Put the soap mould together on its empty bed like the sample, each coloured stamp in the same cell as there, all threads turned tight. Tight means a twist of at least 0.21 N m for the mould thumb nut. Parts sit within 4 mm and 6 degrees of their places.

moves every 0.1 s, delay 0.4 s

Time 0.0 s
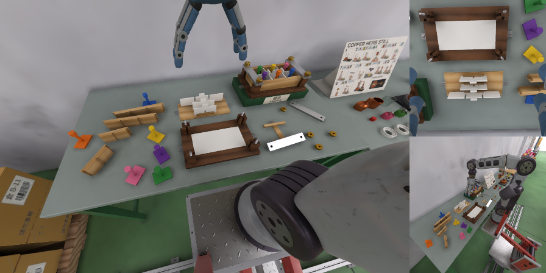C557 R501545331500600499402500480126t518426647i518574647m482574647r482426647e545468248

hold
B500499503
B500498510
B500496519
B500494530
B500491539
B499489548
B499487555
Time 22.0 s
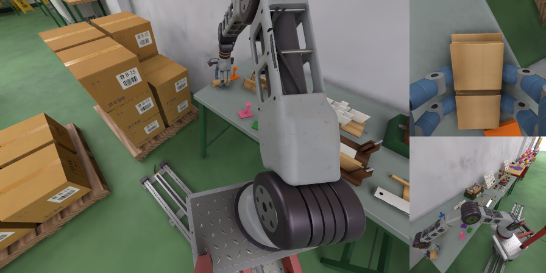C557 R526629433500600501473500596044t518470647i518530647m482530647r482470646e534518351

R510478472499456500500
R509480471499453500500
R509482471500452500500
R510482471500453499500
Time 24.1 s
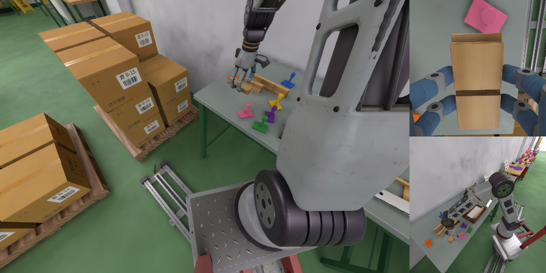C557 R541600386499600499431499428044t518470647i518530647m482530647r482470646e543479312

B463475500
B457471500
B452468500
B448465501
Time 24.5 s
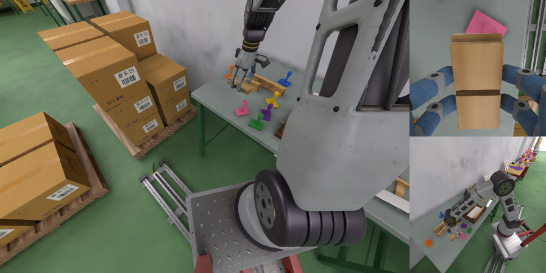C556 R542595389500600499431499427044t518470647i518530647m482530647r482470646e546474313

B445463501
B444462500
B443462500
B444462500
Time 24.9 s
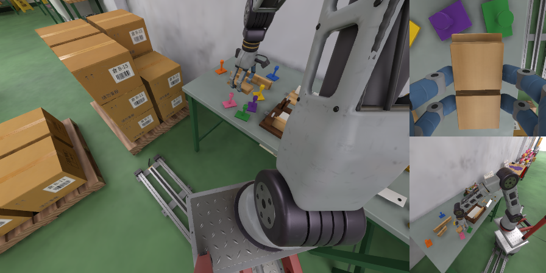C556 R544599385500600499431499428044t518470647i518530647m482530647r482470646e546478310

B446463501
B448466500
R499499500 B452468500
B458471500
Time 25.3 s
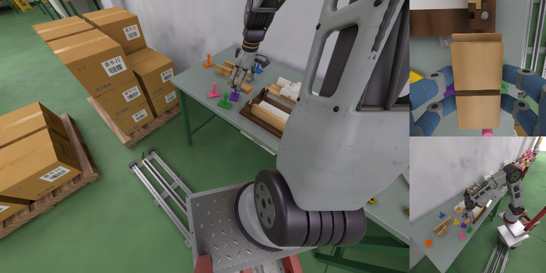C557 R543601379499600499431499428044t518470647i518530647m482530647r482470646e548480302

B463476500
B470480500
B477484500
B485490500
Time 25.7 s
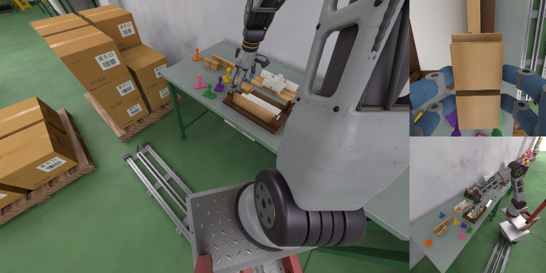C556 R547597382499600499430499428044t518470647i518530647m482530647r482470646e548476308

B493495501
hold
hold
hold
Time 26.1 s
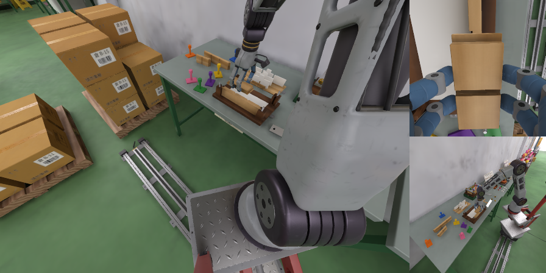C556 R542597389499600499431499427044t518470647i518530647m482530647r482470646e544476315

hold
R500507500
R500515500
R500522501
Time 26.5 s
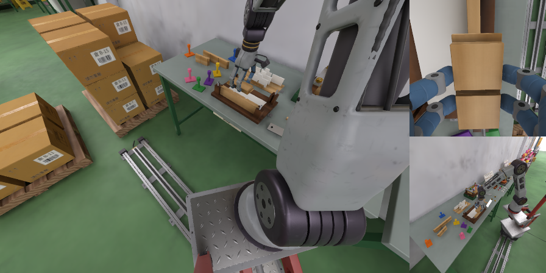C556 R541600389499600499431499427044t518470647i518530647m482530647r482470646e543480314

R501524501
R501522500
R500515499
R500507500
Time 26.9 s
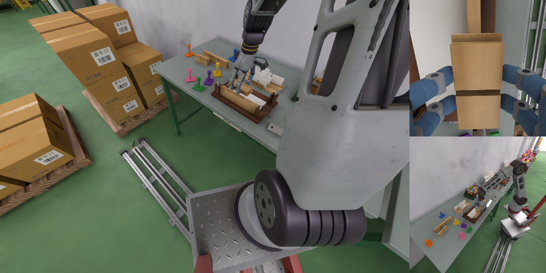C556 R541604389499600499431499427044t518470647i518530647m482530647r482470646e543481316

hold
hold
hold
Rt500506499i500491498m500491498r500508498
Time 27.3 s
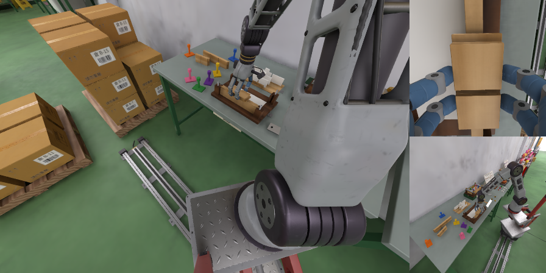C556 R541613389499600499431499427044t518470647i518530647m482530647r482470646e543484321

Rt500501500i500499500m500499500r500501500
Rt500499500i500501500m500501500r500499500
hold
R500501500t500499500i500501500m500501500r500499500
Rt500499500r500499500
Rt500495500i500505500m500505500r500495500
Rt500493500i500507500m500507500r500493500
Ri500506500m500506500r500494500
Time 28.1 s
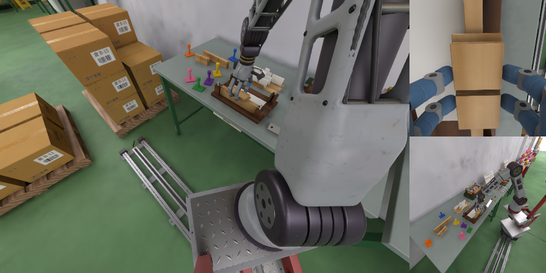C556 R541613389499600499431499427048t518468647i518532647m482532647r482468646e543484322

Rt500497500i500503500
Rr500499500
hold
hold
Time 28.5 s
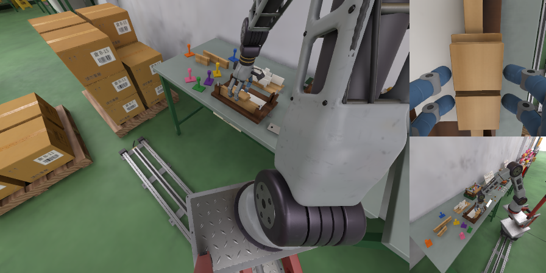C556 R541613389499600499431499427058t518463647i518537647m482537647r482463646e543484322

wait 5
R500497500
R500492500
R501485500
R501478499
R500477499
R500482500
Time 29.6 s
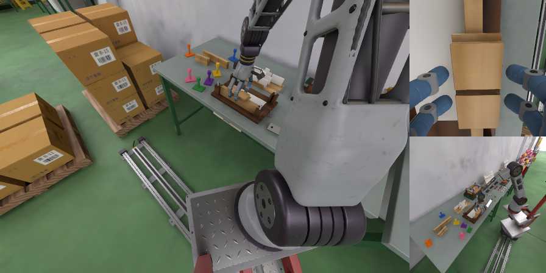C556 R541612389499600499431499427061t518461647i518538647m482539647r482462646e543484321

R500490500
hold
hold
hold
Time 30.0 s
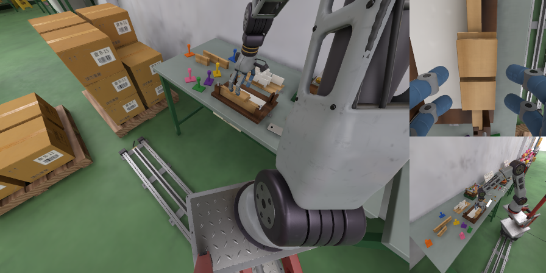C556 R542603389499600499431499427061t518461647i518538647m482539647r482462646e543481317

hold
R499499499t500502500i500498500m500498500r500502500
R498498497t500505500i500495500m500495500r500505500
R495497495502500498500t500509500i500491500m500491500r500509500
R493498494505500496500t500511500i500489500m500489500r500511500
R493501493508500492500t500504500i500496500m500496500r500504500
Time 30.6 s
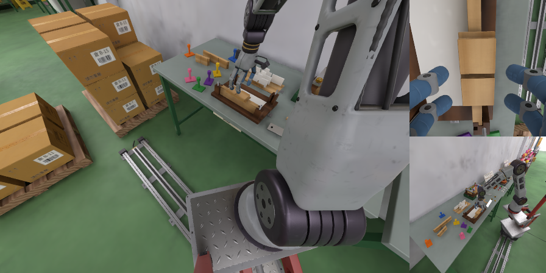C556 R542602389499600499431499427061t518461647i518538647m482539647r482462646e543480315

R494503493511500489500t500505499i500493499m500493499r500507499
R493504493513500487500t500502500i500498500m500499500r500501500
R493505493515501485500t500504500i500495500m500495500r500504500
R493506494515501485500t500503499i500495499m500496499r500504499
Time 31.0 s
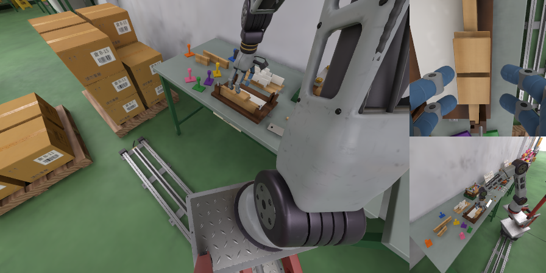C556 R540601387502600503431504427046t518470647i518531647m482531647r482469647e542478312

R494506495515500486500t500501500i500499500m500499500r500500501
R495507495515500486500t500501500i500499500m500499500r500502500
R494507495516500485500t500504499i500495499m500495499r500505499
R494508496517501483500t500501500i500500501m500499500r500501500
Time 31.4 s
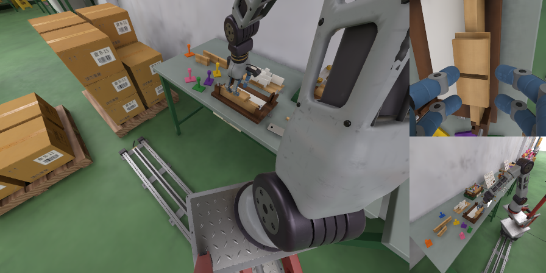C556 R537603384524594524435534432035t518475647i518526647m482526647r482474646e535475305

R494508497519501482500i500501500
R494509497520500482500t500498501m500502501r500498501
R495510497521500482500
R495511497520500481500
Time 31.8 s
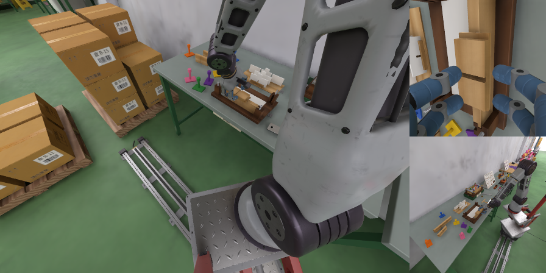C556 R536605382540582541444558440031t518476646i518523646m482524646r482476646e529476305

R496510497519500482500
R497510497519500483500
R498509498517501484500
R499509499514501486500
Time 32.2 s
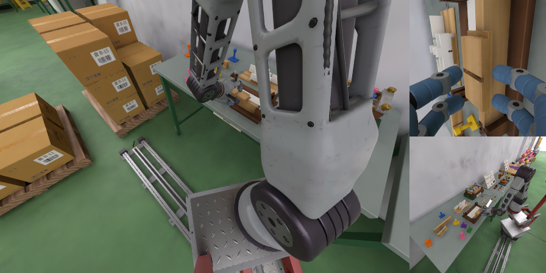C556 R534608381559553561463585462032t518476647i518524646m482524646r482476647e514486316

R502507501511500489500
R503507503508500492500
R504504503505500496500
R504502503502500498500
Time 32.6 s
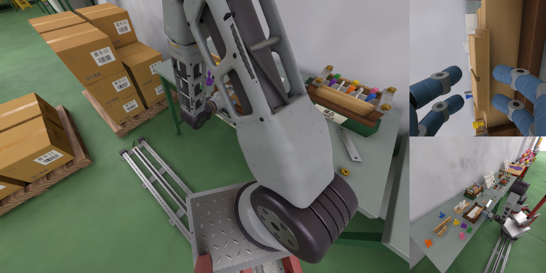C556 R533611381568518571487598487032t518476647i518524646m482524647r482476647e496505329

R503500502
hold
hold
hold
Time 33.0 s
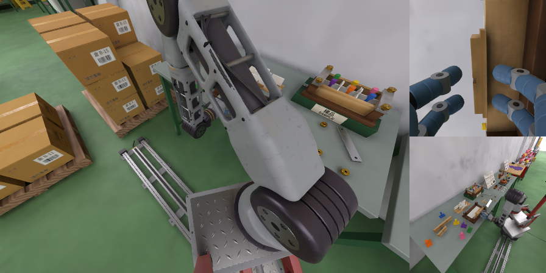C556 R534613382569501572499600500032t518476647i518524646m482524647r482476647e491518336

R503501503
R507501505499500500500
R508502507
R507501506
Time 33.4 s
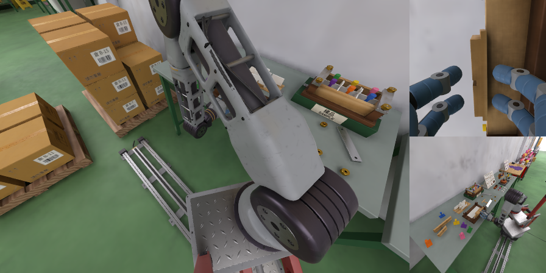C556 R535613382569500572500600500032t518476647i518524646m482524647r482476647e492518337

R504501504
hold
hold
hold
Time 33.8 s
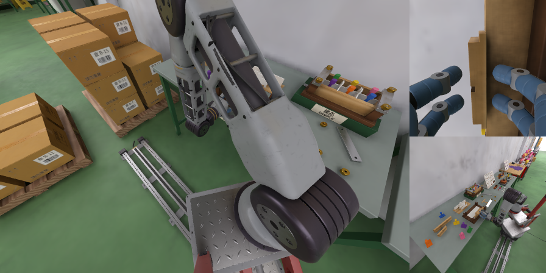C556 R537614385569501572500600499032t518476647i518524646m482524647r482476647e494518339

Rt500504500i500497500m500496500r500504500
Rt500505500i500496500m500495500r500505500
Rt500505500i500496500m500495500r500505500
Rt500505500i500496500m500495500r500505500
Rt500505500i500496500m500495500r500505500
Rt500505500i500496500m500495500r500505500
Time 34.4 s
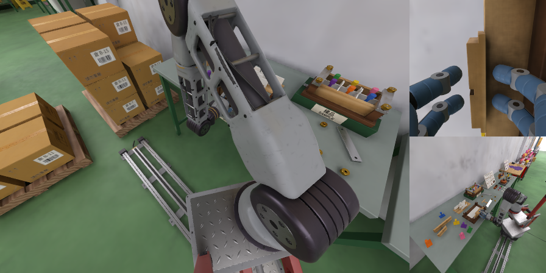C556 R538614385569501572500600499032t518477647i518524646m482524647r482476647e495519340

Rt500505500i500496500m500495500r500505500
Rt500500499i500496500m500499500r500505500
Rt500499499i500495500r500500499
Rt500505498i500496499m500494498r500505498
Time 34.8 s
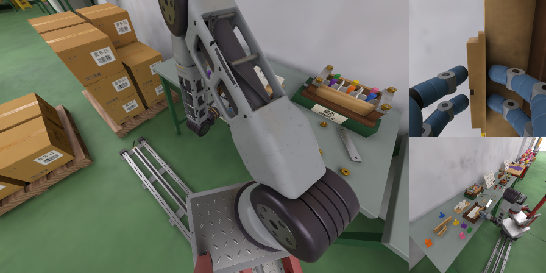C556 R538614385569501572500600499020t518483647i518519646m482518647r482482647e495519340

Rt500511497i500490496m500486495r500513495
Rt500516494i500483492m500480491r500520491
Rt500515494i500481491m500479490r500521491
hold
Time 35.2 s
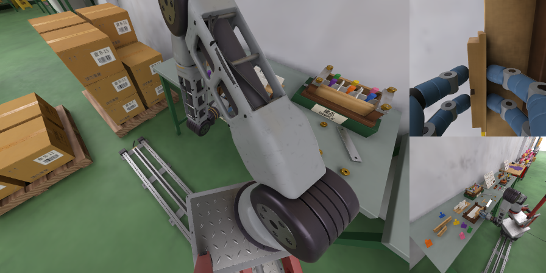C556 R538614385569501572500600499016t518484647i518516647m482517647r482485647e495519340

Rm500479491
hold
hold
R500495502499501500500
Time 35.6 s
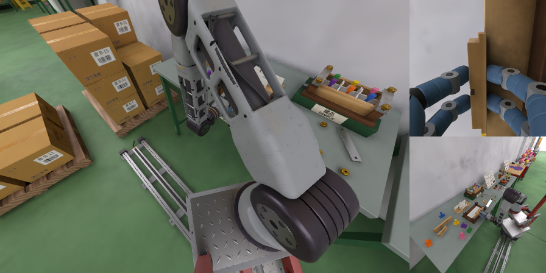C556 R538614385569501572500600499013t518486646i518515646m482515646r482486646e495519340

R499489505498503502500
R498483511494510507500
R497481517489517513500
R497479522486525520500
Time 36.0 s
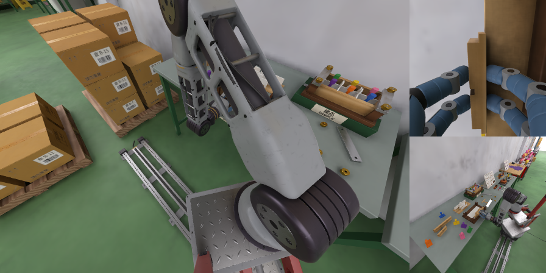C556 R538614385569501572500600499013t518486646i518515646m482515646r482486646e495519340

R496480526485531526500
R496481527487533531500
R496483527490533533500
R498485526494533534500
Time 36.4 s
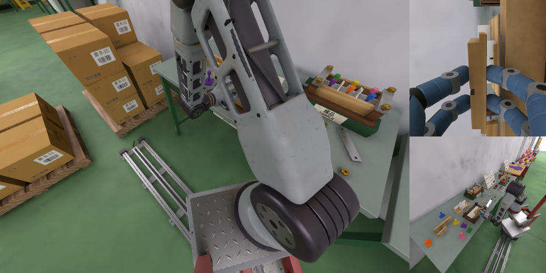C556 R537606392583524551480597487013t518486646i518515646m482515646r482486646e503503331

R499488526498533535500
R500489525502533534500
R500492524506534533500
R500495522511534532500
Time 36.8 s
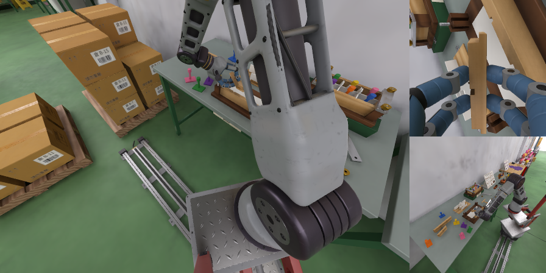C556 R535601401577563508438578492013t518486646i518515646m482515646r482486646e513497331

R501498522514532529500
R501504519514528524500
R500511515511522517500
R499514509507512509500
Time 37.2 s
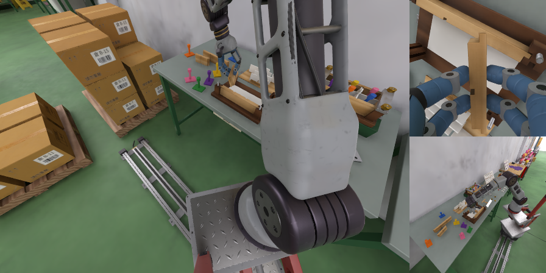C556 R533597413527595485414531541013t518486646i518515646m482515646r482486646e531498337

R499514504
R500509500500501501500
hold
hold
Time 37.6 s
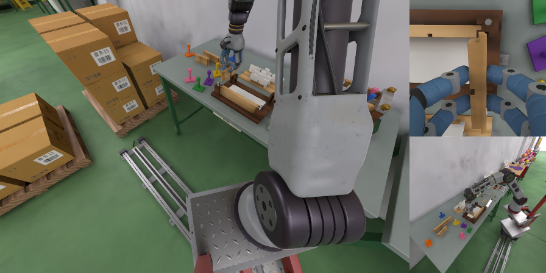C556 R532599420499600496427502568013t518486646i518515646m482515646r482486646e539496336

hold
R500503499
R500505499500499500500
R500506500
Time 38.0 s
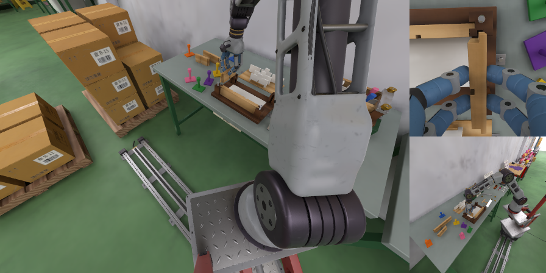C556 R532602421497600497428500570013t518486646i518515646m482515646r482486646e539497337

R500505500
R500505500
R500507500
R500514500
R500520500
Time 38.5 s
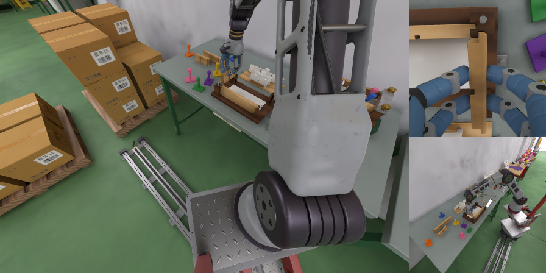C556 R532604420497600497428500569013t518486646i518515646m482515646r482486646e539498338

R500521500
R500519500
R500515500
R500510500
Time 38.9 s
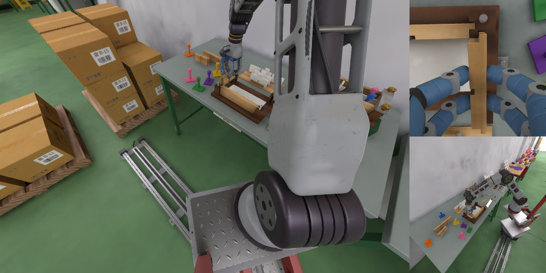C556 R532609420497600497428500569013t518486646i518515646m482515646r482486646e539500340

hold
hold
hold
R500501500t500511496i500485494m500485494r500515494
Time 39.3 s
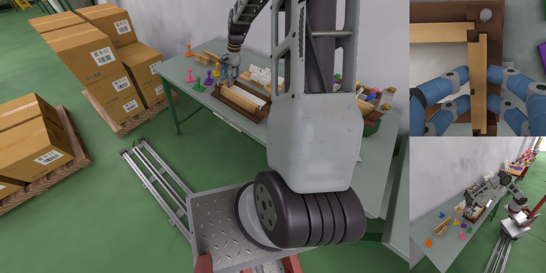C556 R532616420497600497428500569013t518486646i518515646m482515646r482486646e539503342

R500502500t500504499i500495498m500495498r500505498
Rt500499500i500501500m500501500r500499500
hold
Rt500499500r500499500
R500501500t500499500i500501500m500501500r500499500
R500499500t500497500i500503500m500503500r500497500
R500497500t500492500i500507500m500507500r500493500
R500493500m500506500
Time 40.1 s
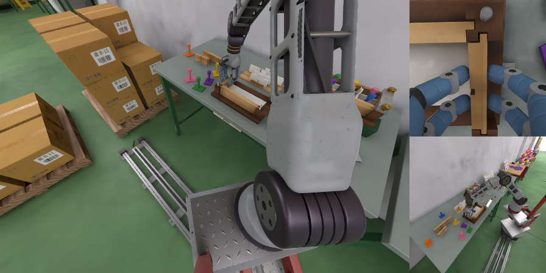C556 R532618420497600498428500569016t518485647i518517646m482517647r482484647e539503343

R500489500t500495500i500504500m500504500
R500480500t500499500i500501500
R500473500
R500476500
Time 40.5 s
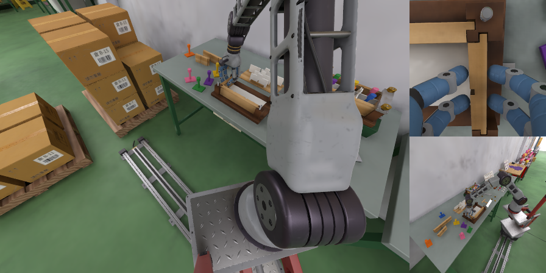C556 R532617420497600497428500569025t518480647i518521647m482520647r482480647e539502342

R500485499
R500492499
hold
hold
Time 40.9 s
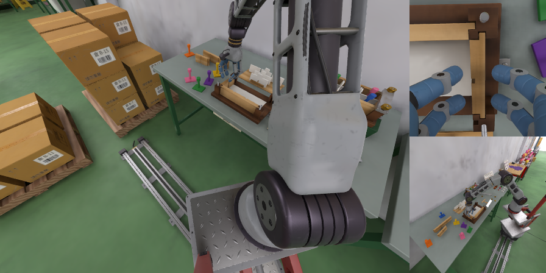C556 R532609420497600498428500569031t518477647i518523647m482523647r482477647e539500340

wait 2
B502502500
B508505500
B516510500
B523516500
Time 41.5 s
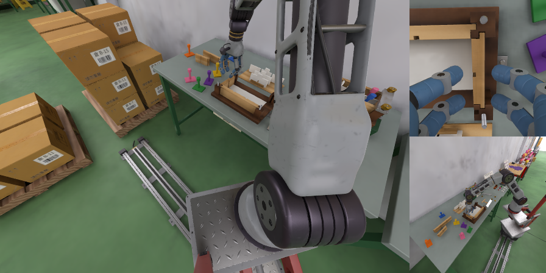C556 R532605420497600497428500569030t518477647i518523647m482523647r482477647e539498338

B531521500
B538525500
B543529500
B548532500
